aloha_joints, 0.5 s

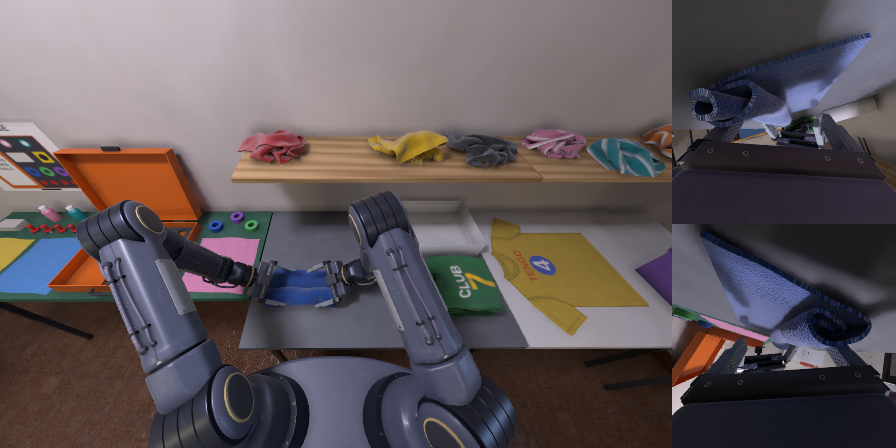R joints -32 72 -32 105 98 63 -7, 410 74 40, -4 82 -57, -89 -28 -34, 110. L joints 24 53 -6 104 48 52 -1, 414 172 40, 4 -82 -57, 92 -20 34, 109. Torso joints 519. Base. Head 0 48. Camera 52 2 771, 67 0 -74, 0 -100 0
[0.425, 0.918, -0.108, 1.811, 0.842, 0.913, -0.024, 1.00, -0.563, 1.255, -0.554, 1.838, 1.715, 1.105, -0.130, 1.00, 0.519, 0.000, 0.000, 0.000, 0.002, 0.837]

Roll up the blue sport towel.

[0.363, 0.902, -0.121, 1.700, 0.816, 0.988, 0.107, 1.00, -0.570, 1.226, -0.596, 1.724, 1.626, 1.127, 0.030, 1.00, 0.518, 0.000, 0.000, 0.000, 0.005, 0.836]
